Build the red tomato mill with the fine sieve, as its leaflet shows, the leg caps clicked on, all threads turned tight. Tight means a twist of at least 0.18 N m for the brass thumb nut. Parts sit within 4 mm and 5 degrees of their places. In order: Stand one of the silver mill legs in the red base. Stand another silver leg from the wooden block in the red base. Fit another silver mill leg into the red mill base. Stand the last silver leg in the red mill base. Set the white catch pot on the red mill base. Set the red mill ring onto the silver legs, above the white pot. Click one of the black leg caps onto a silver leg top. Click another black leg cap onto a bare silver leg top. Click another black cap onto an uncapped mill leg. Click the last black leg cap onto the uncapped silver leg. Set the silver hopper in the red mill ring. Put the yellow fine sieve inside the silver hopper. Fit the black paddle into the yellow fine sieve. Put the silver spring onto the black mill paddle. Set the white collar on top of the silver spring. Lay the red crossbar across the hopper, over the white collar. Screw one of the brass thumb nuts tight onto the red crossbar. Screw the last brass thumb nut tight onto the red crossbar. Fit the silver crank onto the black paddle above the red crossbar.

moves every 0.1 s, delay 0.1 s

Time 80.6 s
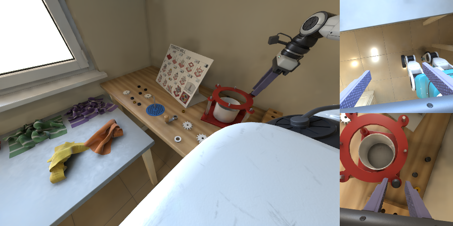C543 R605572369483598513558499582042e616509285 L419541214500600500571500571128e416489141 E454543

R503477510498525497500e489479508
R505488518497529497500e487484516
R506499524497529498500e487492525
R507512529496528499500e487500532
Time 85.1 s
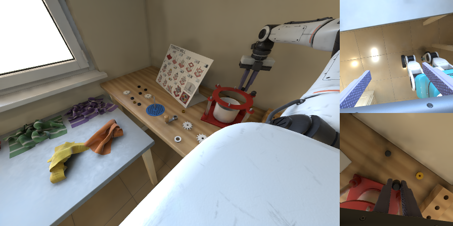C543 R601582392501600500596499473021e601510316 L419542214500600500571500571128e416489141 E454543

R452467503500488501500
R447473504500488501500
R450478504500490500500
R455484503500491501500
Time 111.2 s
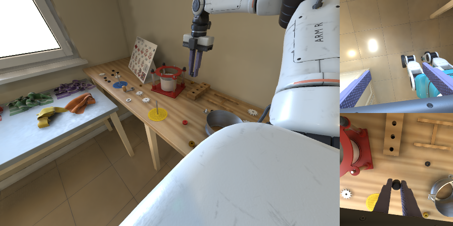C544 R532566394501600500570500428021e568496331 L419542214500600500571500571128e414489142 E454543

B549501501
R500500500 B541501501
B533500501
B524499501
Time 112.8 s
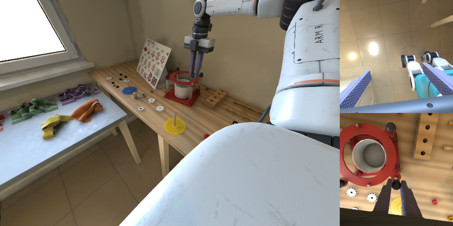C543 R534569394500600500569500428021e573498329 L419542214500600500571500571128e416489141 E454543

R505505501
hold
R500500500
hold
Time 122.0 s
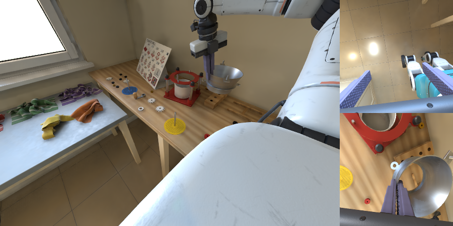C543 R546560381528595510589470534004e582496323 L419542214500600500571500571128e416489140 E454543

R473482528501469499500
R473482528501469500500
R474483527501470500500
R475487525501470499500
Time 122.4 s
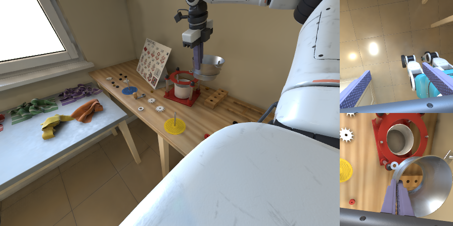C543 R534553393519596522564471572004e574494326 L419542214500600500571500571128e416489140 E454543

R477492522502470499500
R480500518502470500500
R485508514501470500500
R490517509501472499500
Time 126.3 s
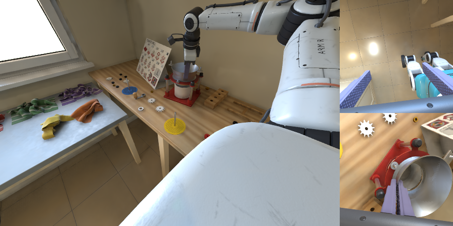C543 R523572403501595531505469595010e578505331 L419542214500600500571500571128e416489141 E454543

R500500500
hold
hold
R500494498
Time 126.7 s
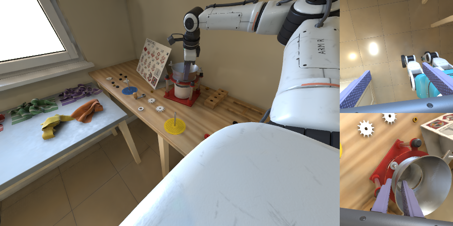C543 R523572403501595531505469595025e578505331 L419542214500600500571500571128e416489141 E454543

R500482494
R498472488499502502500
R495469481496506506500
R492480474494509509503
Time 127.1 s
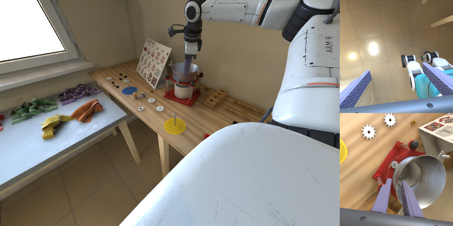C543 R522562398498596529510471595025e580503329 L419542214500600500571500571128e416489141 E454543

R490499468494510509500
R490510467495508508500
R491511473496506507500
R493508482497504504500
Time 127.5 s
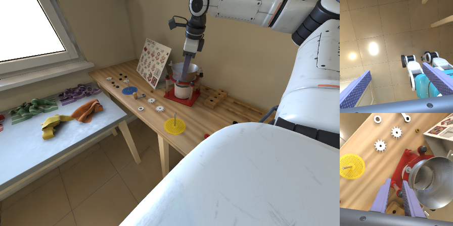C543 R518563385489597524525480595028e587507327 L419542214500600500571500571128e416489141 E454543

R497504492
hold
hold
R500500500500500501500
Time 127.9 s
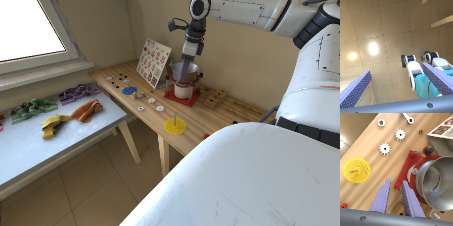C543 R517564383488597522526481595028e588508327 L419542214500600500571500571128e416489141 E454543

hold
hold
hold
Re497487495
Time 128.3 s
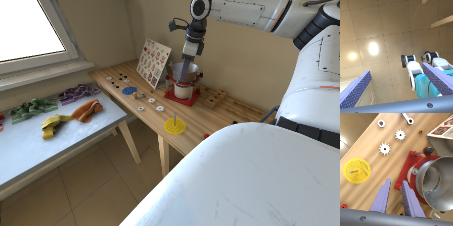C543 R517564383487597523527481595028e588508327 L419542214500600500571500571128e416489141 E454543

Re495476490
R500499500e493472488
Re491472488
Re489472487
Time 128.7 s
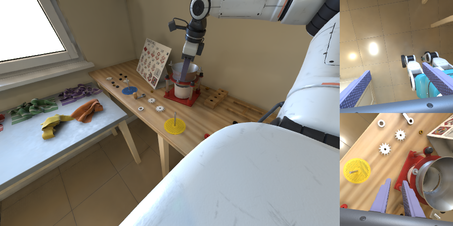C543 R517564383487597523527481595028e585497322 L419542214500600500571500571128e416489141 E454543

Re487472487
Re485474487
hold
hold
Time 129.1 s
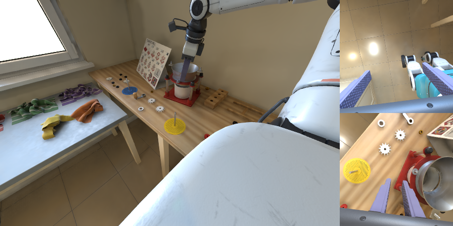C543 R517564383487597523527481595028e580487317 L419542214500600500571500571128e416489141 E454543

Re498498499
hold
hold
R496508487499503503500
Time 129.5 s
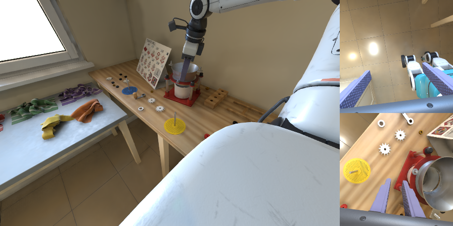C543 R517564383487597523527481595028e580486317 L419542214500600500571500571128e416489141 E454543

R492517472497505506503
R487523461496507509500e516502490
R484527455496509511500e516500487
R484528454496509512500e514499487
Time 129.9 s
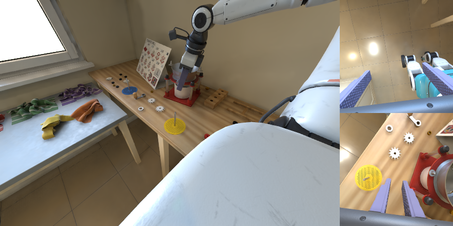C543 R511574367477595520539490592029e586487312 L419542214500600500571500571128e416489141 E454543

R486525457497508511503
R488520465498506509500
R491516473498505507500
R495509485
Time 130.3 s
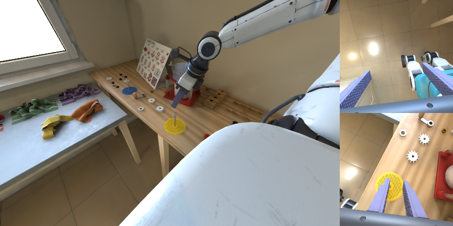C543 R506583351466592520549499587032e588485308 L419542214500600500571500571128e416489141 E454543

R498502496499500501500
R500500500
hold
R500500500500500500500
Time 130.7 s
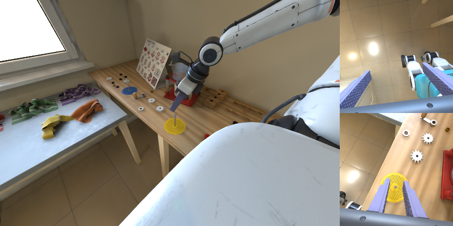C543 R505584350465592520549500587032e588485308 L419542214500600500571500571128e416489141 E454543

hold
R500507500
R501519501
R500526501e493506514
R500526501e494508515
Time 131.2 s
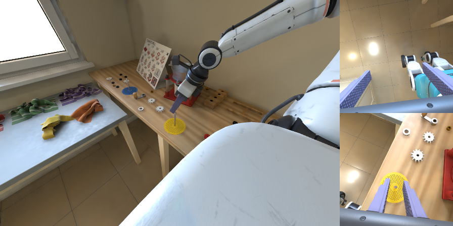C543 R506589350465592520549500587032e586486312 L419542214500600500571500571128e416489141 E454543

R500522501e492505512
R500516500e491501508
R500509500e494499505
R500504500e497499502
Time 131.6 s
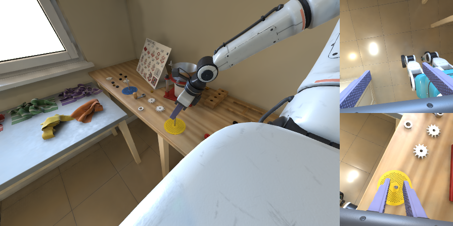C543 R506598350465592520549500587032e582487316 L419541214500600500571500571128e416489141 E454543

hold
hold
R500499500500500500468
hold
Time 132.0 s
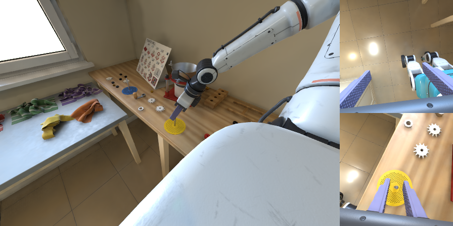C543 R505598350465592520549500587032e582487316 L419541214500600500571500571128e416489141 E454543

hold
hold
hold
hold
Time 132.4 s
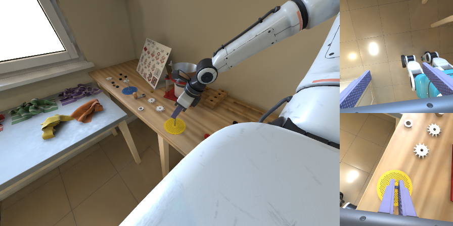C543 R505598350465592520549500587007e582488316 L419541214500600500571500571128e416489141 E454543

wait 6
R500501500
hold
hold
R501489500500501500500
R501475500500502500500
R500461500500504500500
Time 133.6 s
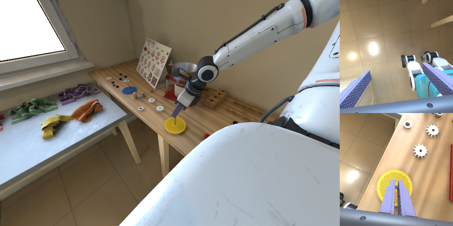C544 R506593350465592520550500586007e585487312 L419541214500600500571500571128e416489140 E454543

R500451500500506500500
R500443501500508500500e520499478
R501439503500508500500e517502482
R502439511500509500500e512504491
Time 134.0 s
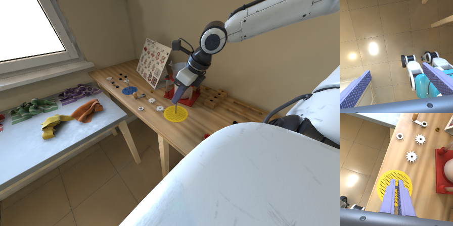C543 R506569351468592524560500580007e593486303 L419542214500600500571500571128e416489141 E454543

R504442520500510500500
R507450534500510500500
R510460546501510500500
R513473555501510501500
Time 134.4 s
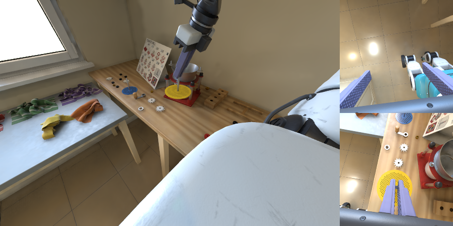C543 R509546365472592528571500570007e591485304 L419542214500600500571500571128e416489141 E454543

R514483560501510500500e482497518
R514487562501509500500e477497521
R514488563501509500500e474500523
R514488563501509500500e471503525
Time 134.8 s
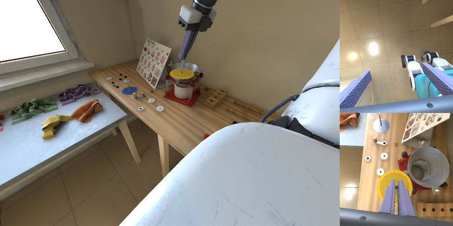C543 R516540391476592531580501560007e581485314 L419542214500600500571500571128e416489141 E454543

R514489562502508500500e466504526
R513491559502508500500e466511528
R511494552502508500500e467517529
R509506537
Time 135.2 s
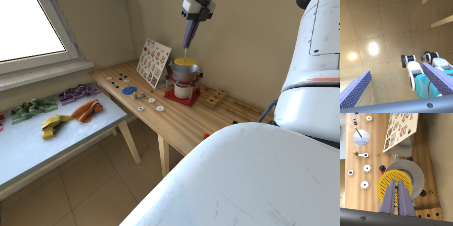C543 R522536416479592534587501550007e566490326 L419542214500600500571500571128e416489140 E454543

R505516522501503499500
R503512510
hold
hold
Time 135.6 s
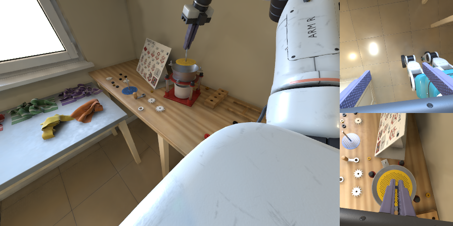C544 R523540422481592535588500548007e563493330 L419541214500600500571500571128e416489141 E454543

hold
hold
R499513501
R499526501501500501500
R500534501
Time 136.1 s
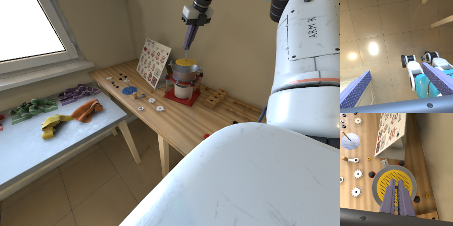C543 R523544422481592535588500548007e566494330 L419542214500600500571500571128e416489141 E454543

R500535500
R499532500
R499527500
R500522500
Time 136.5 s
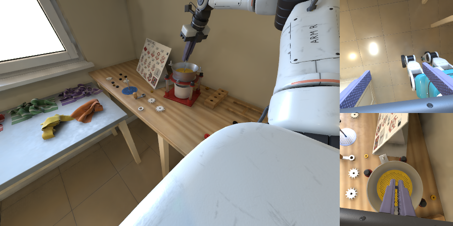C543 R523559422480591536588500548007e570498331 L419541214500600500571500571128e416489141 E454543

R501518500
R501516500e500501501
R500514500e499500501
R499509500e500502502
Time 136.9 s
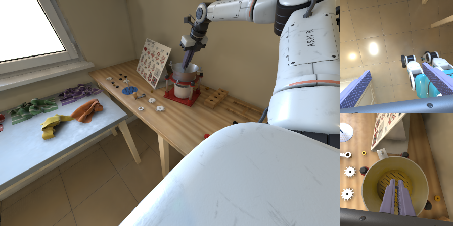C543 R523567422480591536588500548007e570499332 L419542214500600500571500571128e416489141 E454543

R500506500
R500503500
hold
hold
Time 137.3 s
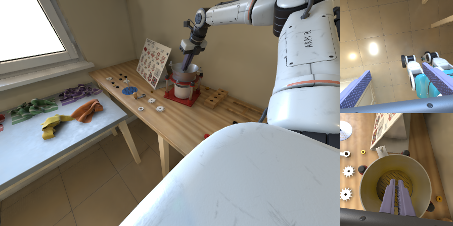C543 R523569422481591536588500548007e571500332 L419542214500600500571500571128e416489141 E454543

R500500500
hold
hold
hold
R500500501500500500525
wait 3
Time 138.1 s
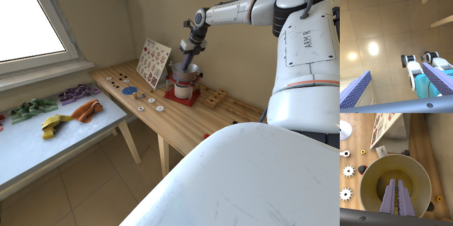C543 R523569423481591536588500548007e570500332 L419542214500600500571500571128e416489141 E454543

hold
hold
R500495500
R500482500
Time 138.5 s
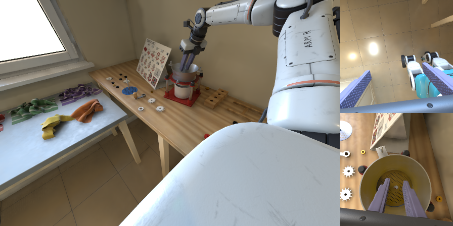C543 R523569423481591536588500548032e570500332 L419542214500600500571500571128e416489141 E454543

R502468498
R508458494498500499500
R519462487496500498500
R535479478495499497500
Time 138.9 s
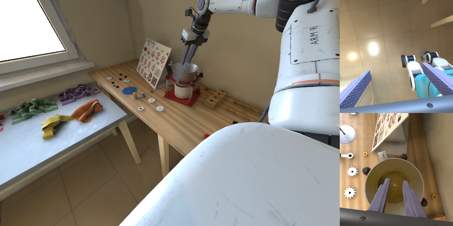C543 R525554421481592534588500548032e571496329 L419542214500600500571500571128e416489141 E454543

R548497472495499497500e536500482
R553508469495500497500e542505479
R553513468495500497503e543512478
R551515468495499497500e540515477
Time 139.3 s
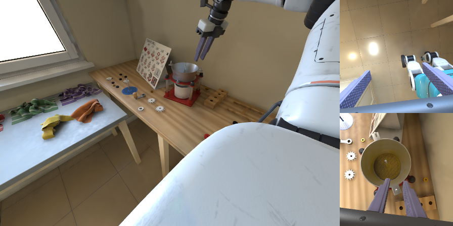C543 R546553408485595528588500548032e589498320 L419542214500600500571500571128e416489141 E454543

R551515468495499497500e536514476
R552515467495500497500e531508473
R552515467495500497500e525503471
R552514468495500496500e520500470
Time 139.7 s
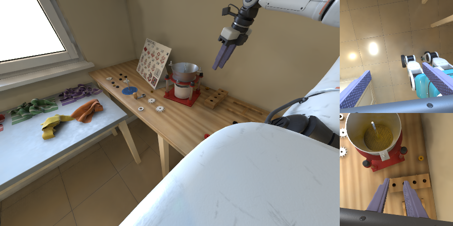C543 R568559394487597522587500549035e603503307 L419542214500600500571500571128e416489141 E454543

R553514468495500496500e517498470
R553514468495500497500e514498471
R552513468495499497500e512499472
R552513468495499497500e510499474
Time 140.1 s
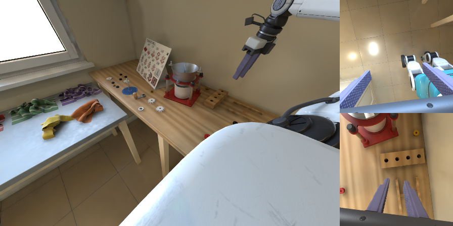C543 R591565380491598515587500550035e610502294 L419542214500600500571500571128e416489141 E454543

R552513468495500497500
R552513468495500497500
R551512469495500496503
R551512469496500496500
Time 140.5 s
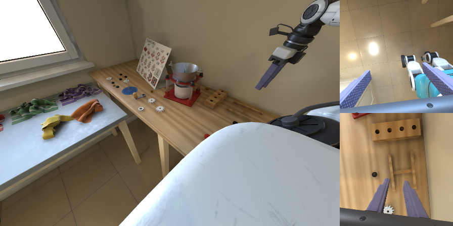C543 R614571365494600508586501550035e614504284 L419542214500600500571500571128e416489141 E454543

R550512470496500497500
R546511472496499498500
R539510476496499497500
R531508481e501500494
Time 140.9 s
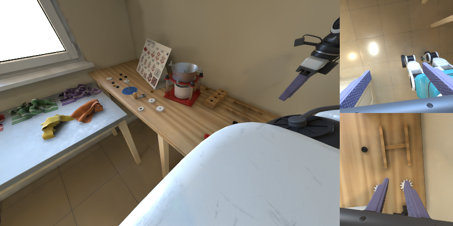C543 R635576352498600503586501551038e616507278 L419542214500600500571500571128e416489141 E454543

R522505487498500498500
R511502494
R502501499
hold
